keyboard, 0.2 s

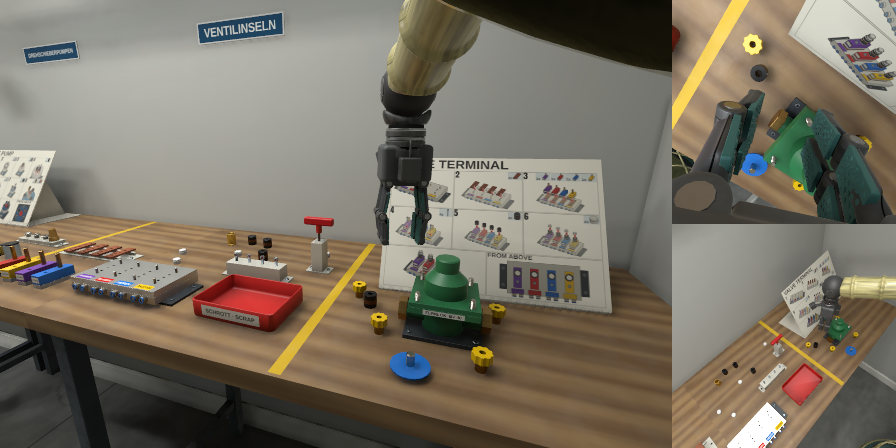R 111 165 557, -1 100 1, 100 1 3, 48. Base. Camera 321, 0 26 96, 100 1 0

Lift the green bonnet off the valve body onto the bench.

> d33 r18 s32 e11 z2
